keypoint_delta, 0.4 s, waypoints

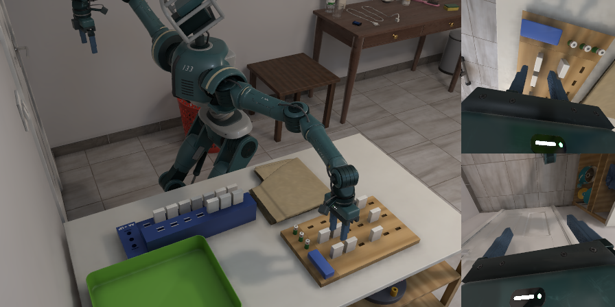R -575 724 1665, 0 100 0, 56 0 -83, 110. L 339 1008 913, 5 99 -10, -44 11 89, 41. Base. Camera 1141, 0 61 79, 100 0 0

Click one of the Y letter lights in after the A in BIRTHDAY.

R500500500 L503583503503501496503499496 B500500500
